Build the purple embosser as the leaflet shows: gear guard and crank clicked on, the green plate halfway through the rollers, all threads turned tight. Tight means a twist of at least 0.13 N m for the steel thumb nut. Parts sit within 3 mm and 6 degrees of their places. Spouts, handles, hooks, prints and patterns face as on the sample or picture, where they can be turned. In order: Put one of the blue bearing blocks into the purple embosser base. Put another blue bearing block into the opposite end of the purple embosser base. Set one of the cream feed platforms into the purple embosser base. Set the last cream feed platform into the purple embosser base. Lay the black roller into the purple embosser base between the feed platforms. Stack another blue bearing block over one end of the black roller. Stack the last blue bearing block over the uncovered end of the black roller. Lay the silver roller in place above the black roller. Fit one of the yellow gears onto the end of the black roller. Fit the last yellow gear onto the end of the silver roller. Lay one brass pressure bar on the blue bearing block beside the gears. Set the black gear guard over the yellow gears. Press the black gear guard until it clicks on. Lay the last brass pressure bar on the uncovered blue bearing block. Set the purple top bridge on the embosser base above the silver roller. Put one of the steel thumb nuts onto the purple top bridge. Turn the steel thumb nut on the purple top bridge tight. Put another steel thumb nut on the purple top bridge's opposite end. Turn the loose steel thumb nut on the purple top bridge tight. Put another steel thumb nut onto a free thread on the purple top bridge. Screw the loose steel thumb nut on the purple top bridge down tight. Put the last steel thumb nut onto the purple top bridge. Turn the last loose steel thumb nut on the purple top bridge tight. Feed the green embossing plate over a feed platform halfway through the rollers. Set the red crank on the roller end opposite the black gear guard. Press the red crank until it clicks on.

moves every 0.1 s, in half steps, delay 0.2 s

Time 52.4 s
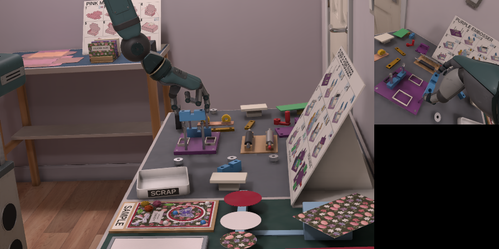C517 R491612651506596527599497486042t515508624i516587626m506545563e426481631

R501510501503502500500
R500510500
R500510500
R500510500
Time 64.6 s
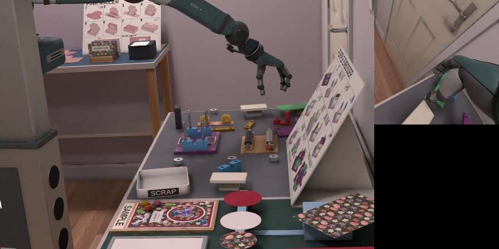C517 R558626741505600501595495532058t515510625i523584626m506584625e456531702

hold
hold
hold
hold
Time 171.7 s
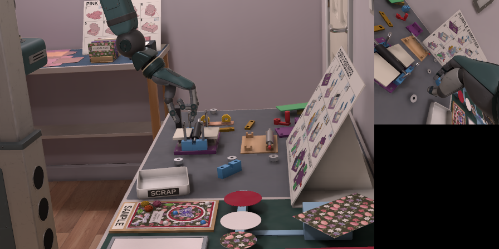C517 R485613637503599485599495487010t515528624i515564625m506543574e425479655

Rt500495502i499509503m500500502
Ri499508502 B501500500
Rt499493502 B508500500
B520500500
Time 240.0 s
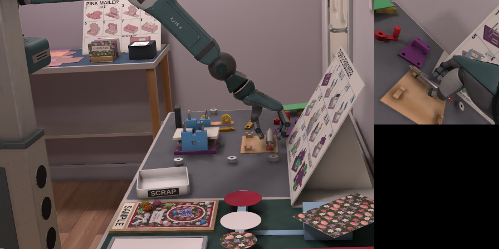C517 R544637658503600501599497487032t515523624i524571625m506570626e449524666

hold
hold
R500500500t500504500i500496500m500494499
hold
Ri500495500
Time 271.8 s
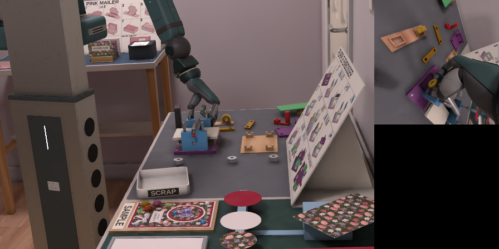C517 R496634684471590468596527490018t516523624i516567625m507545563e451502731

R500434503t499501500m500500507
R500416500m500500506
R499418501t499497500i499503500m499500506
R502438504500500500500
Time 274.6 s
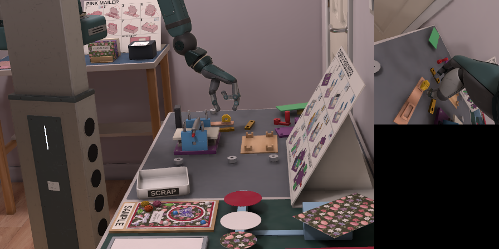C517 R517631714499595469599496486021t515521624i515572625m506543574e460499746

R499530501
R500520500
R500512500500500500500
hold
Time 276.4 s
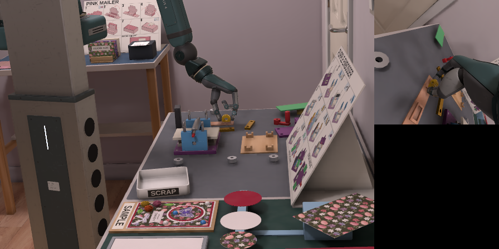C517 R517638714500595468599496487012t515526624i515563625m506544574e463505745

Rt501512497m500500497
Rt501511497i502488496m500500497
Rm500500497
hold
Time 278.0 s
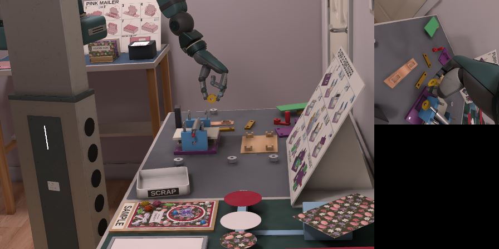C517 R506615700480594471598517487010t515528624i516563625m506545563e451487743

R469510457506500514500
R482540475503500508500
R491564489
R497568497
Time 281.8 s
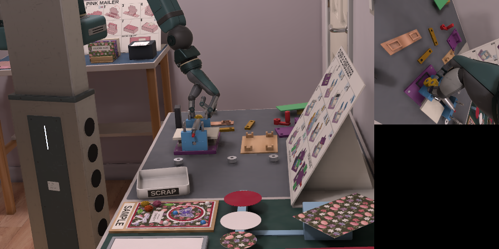C517 R496628684467591473594531488011t515528624i516563625m506545563e449498732

Rt500496500i500504500
hold
Rt500499500i500503500m500499502
Ri500502500m500499506
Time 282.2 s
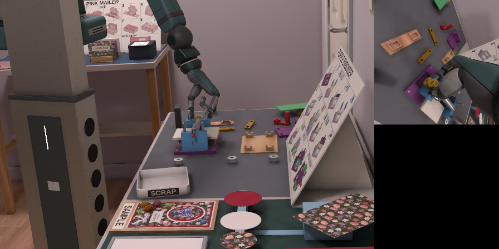C517 R496628683467591473594531488016t515525624i516567625m506545563e449498732

R500500503m500498507
R500496511m500499507
R502490518501500499500m500500505
R502470513
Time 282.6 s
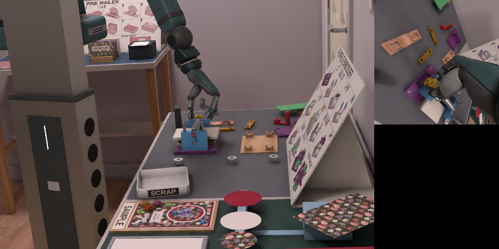C517 R496628684467591473594531488017t515524624i516569625m506543569e449498732

R500450506m500500502
R499440501m500500502
R500440503t500493500i500507500
R509456511501502499500t500481500i500518500
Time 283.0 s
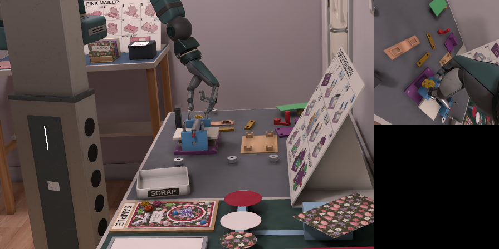C517 R496618686468591474595530488017t515524624i516569625m506543573e447490735

R518478525501502496500t500475500i500525500
R531494546501504493500t500480500
R546498568504504490500
R556498581505506489500
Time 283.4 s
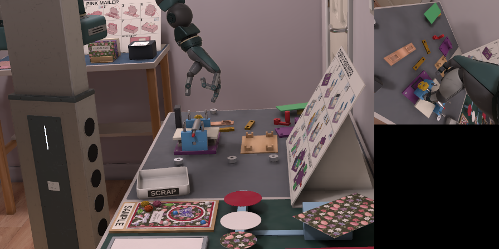C517 R500612692470592475595527487050t515502624i515593626m506543574e446485740

R559498586507506487500
R559500589508506486500
R560500590508506486500
R560500590508506486500
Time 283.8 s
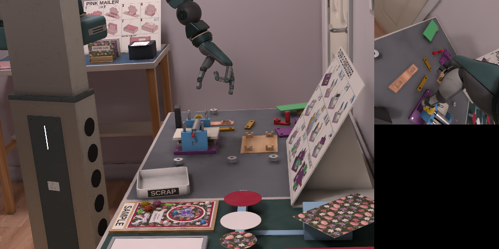C517 R513612710478596481597519484056t515498624i516595625m506543574e451484748

R560500590510504487500
R560500590511506486500
R560500590511506486500
R562500592512506487500
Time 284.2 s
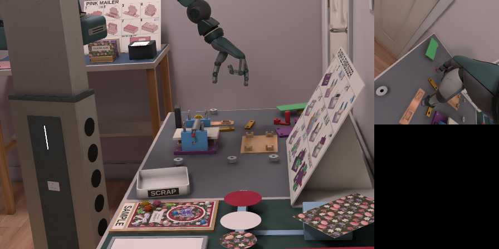C517 R526612729488599488598510481056t515498624i516595625m506543574e456485757

R560500590512506487500
R557502585512506487500
R552504576512504490500
R537520560510504493500
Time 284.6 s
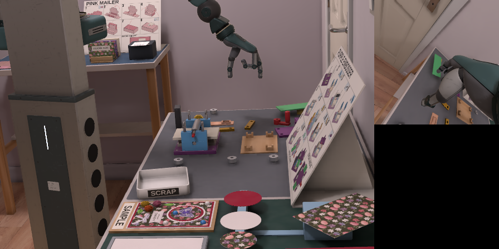C517 R538612745496600497597503478056t515498624i516595625m506543574e460487763

R524540539506502494500
R512562519
R506574508501500499500
R502564504
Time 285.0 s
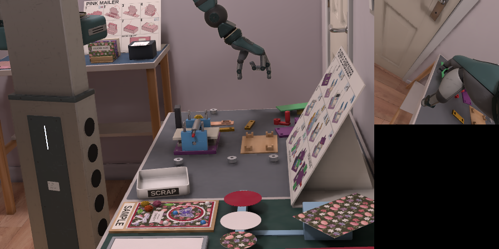C517 R545618756501600502597500476056t515498624i516595625m506543574e465493768

R499544501
R500520500
hold
hold
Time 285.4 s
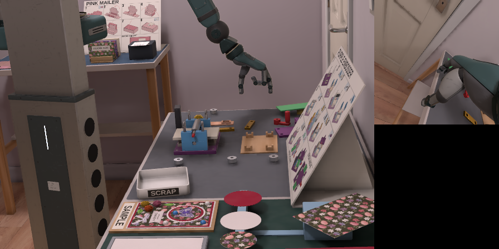C517 R546630757501600503597500476056t515498624i516595625m506543574e470503768

hold
B498500500
B491500502
B481500506
B470500510
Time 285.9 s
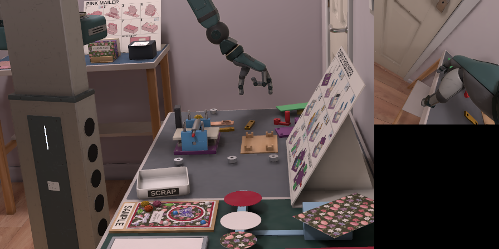C517 R546630757501600503597500476056t515498624i516595625m506543574e470503768

R497498497 B461499514
B453499517
B447499518
B441499518
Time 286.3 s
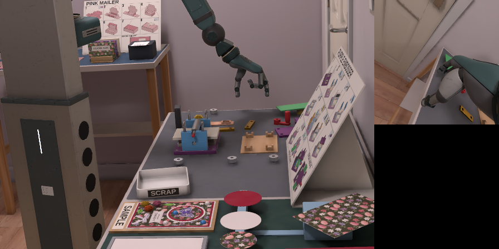C517 R540630748501600503598500479056t515498624i516595625m506543574e463503755

B436499520
R500500500 B432499520
B431498521
B432498521
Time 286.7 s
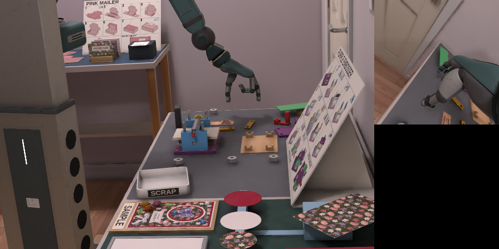C517 R532630735501600503599500483056t515498624i516595625m506543574e456503740

B434499519
B437499517
B442499518
B447499517
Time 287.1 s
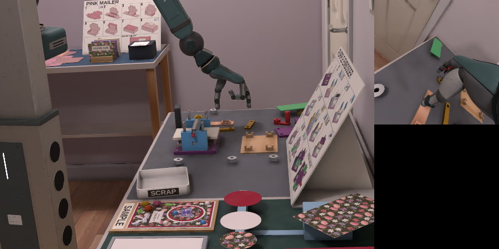C517 R522630717501600503599500490056t515498624i516595625m506543574e446503717

B455499514
B463499511
B473499507
B483500504
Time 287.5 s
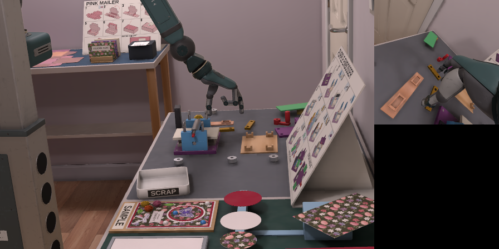C517 R516630703501600503600500495056t515498624i516595625m506543574e440503699

B493500501
hold
hold
R498504496
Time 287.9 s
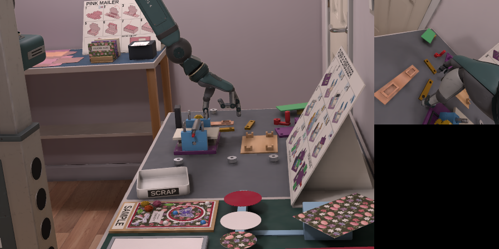C517 R514630697501600503600500496056t515498624i516595625m506543574e438503693

R497506489
R498506493
hold
R500500500
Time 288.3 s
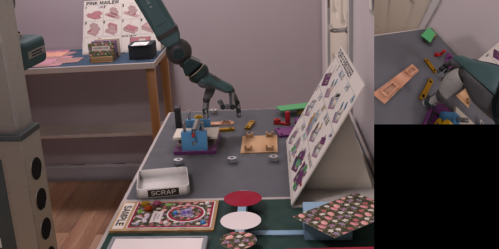C517 R513631696500600503600500496056t515498624i516595625m506543574e438504692

hold
R500498500500500500500
hold
R500500500
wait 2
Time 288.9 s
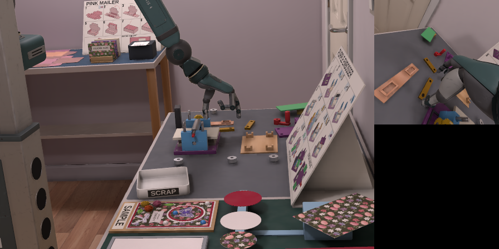C517 R513631696500600503600500496056t515498624i516595625m506543574e438504692

hold
R499510499
R499520499
R500528497
R500534497499498499500
R499530499
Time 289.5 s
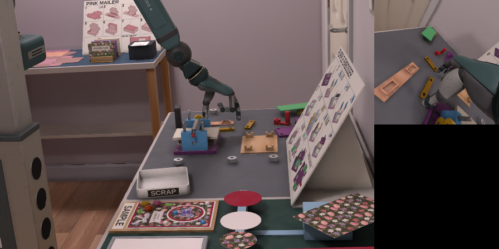C517 R513634696500600503600500496056t515498624i516595625m506543574e439506692

R499522499500500500500
R500510500
hold
hold
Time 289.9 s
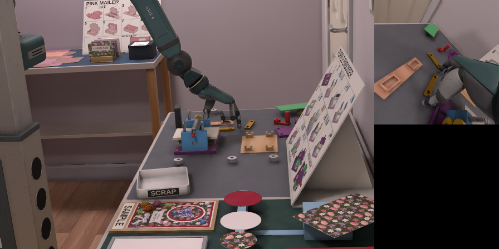C517 R513640696501600502600499497056t515498624i516595625m506543574e440511692

hold
R500502500
hold
hold
hold
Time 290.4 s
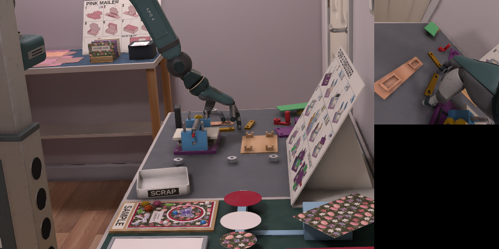C517 R513640696501600502600499497056t515498624i516595625m506543574e440511692

R500502500
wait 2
Rt500506500i499495500
hold
Ri500495500
Rt500507500i500495500
Rt500507500i500495500
Ri500495500
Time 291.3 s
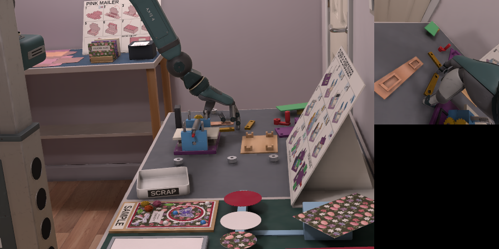C517 R513640696501600502600500497049t515502624i515590625m506543574e440511692

Rt500507500i500494500
Rt500502500
Rt500505501i500497501
Rt501509501i501493501m500500498
Rt501511500i501492500m500500497
Rt501510500m500500497
Rm500500497
Rm500500497
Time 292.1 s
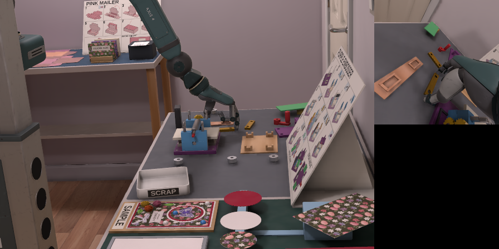C517 R513640696501600502600500497044t515505624i515586625m506543570e440511692

hold
Rm500500497
R500500500
R500492500m500500497
R500474500
R500454500m500500497
R500428500
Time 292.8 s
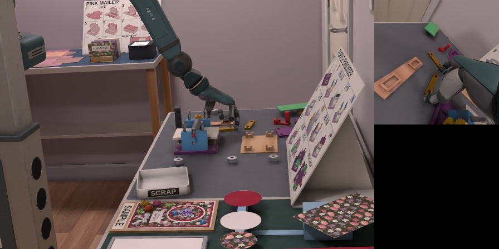C517 R513639696501600502600500497044t515506624i515587625m507543566e440509692

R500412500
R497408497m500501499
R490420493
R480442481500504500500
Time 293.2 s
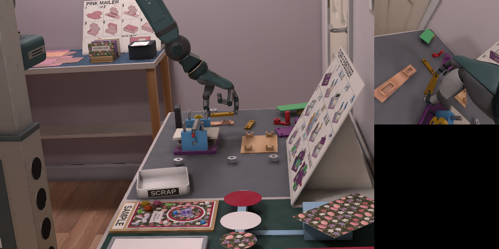C517 R513626696501600502600499497044t515506624i515587625m507543564e436499692

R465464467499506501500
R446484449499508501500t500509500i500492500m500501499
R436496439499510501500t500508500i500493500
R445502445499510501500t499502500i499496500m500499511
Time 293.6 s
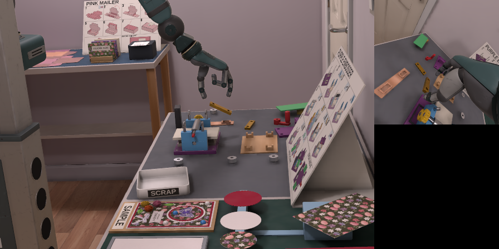C517 R509612692501600502600499494035t516512624i516581625m507544563e429487690

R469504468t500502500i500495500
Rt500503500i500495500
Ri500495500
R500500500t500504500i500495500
